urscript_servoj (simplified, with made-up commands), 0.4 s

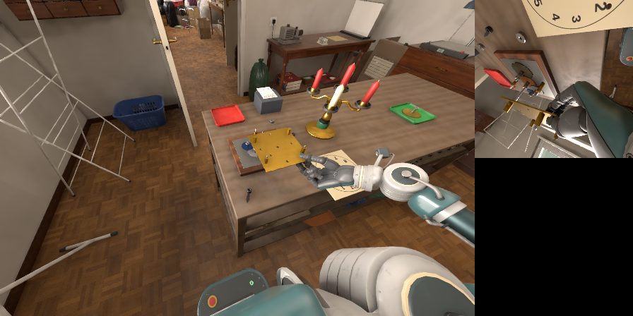R joints 99 131 -114 130 -44 38 -72, 348 -324 981, 76 61 22, 17 15 -97, 0, tips 15 42 123, 24 53 125, 6 54 124, -10 43 56, -22 42 51. Torso joints 636. Base. Head -20 50. Camera 122 -32 1353, 60 -22 -77, -34 -94 0
servoj([1.7335, 2.2807, -1.9888, 2.2773, -0.7695, 0.6683, -1.2529])
rq_move(255)
set_thumb([0.015, 0.042, 0.123])
set_index([0.024, 0.053, 0.125])
set_middle([0.006, 0.054, 0.124])
set_ring([-0.010, 0.043, 0.056])
set_little([-0.022, 0.042, 0.051])
set_torso([0.636])
set_base([0.000, 0.000, 0.0000])
set_head([-0.3479, 0.8738])

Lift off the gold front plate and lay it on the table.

servoj([1.6175, 2.5410, -2.0500, 2.3061, -0.6231, 0.8179, -1.5841])
rq_move(254)
set_thumb([0.023, 0.088, 0.089])
set_index([0.016, 0.025, 0.109])
set_middle([0.004, 0.030, 0.109])
set_ring([-0.010, 0.044, 0.055])
set_base([0.000, 0.000, 0.0005])
